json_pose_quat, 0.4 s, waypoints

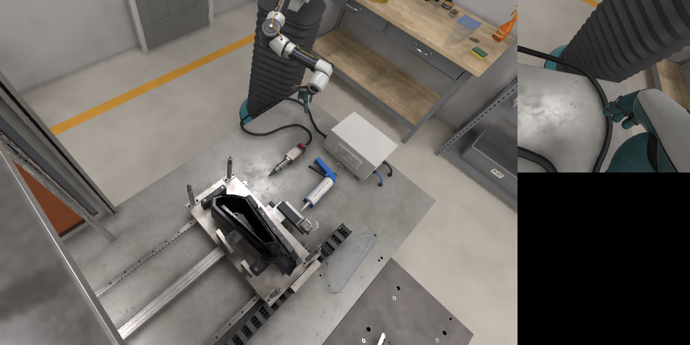R 288 -539 141, 16 -7 -98, -57 81 -15, 96, tips 15 -9 124, 21 102 125, 4 102 125, -13 99 121, -17 34 98. Base. Camera 423 -1625 1182, -13 50 -86, 89 43 11
{"arm": {"position": [0.288, -0.539, 0.141], "rotation": [0.067, -0.305, 0.948, -0.058], "gripper": 0.096, "thumb": [0.015, -0.009, 0.124], "index": [0.021, 0.102, 0.125], "middle": [0.004, 0.102, 0.125], "ring": [-0.013, 0.099, 0.121], "little": [-0.017, 0.034, 0.098]}, "base": [0.000, 0.000, 0.000]}

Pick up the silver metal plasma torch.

{"arm": {"position": [0.287, -0.539, 0.142], "rotation": [0.065, -0.299, 0.950, -0.059], "gripper": 0.095, "thumb": [0.015, -0.008, 0.124], "little": [-0.017, 0.030, 0.093]}, "base": [-0.025, -0.035, 0.047]}
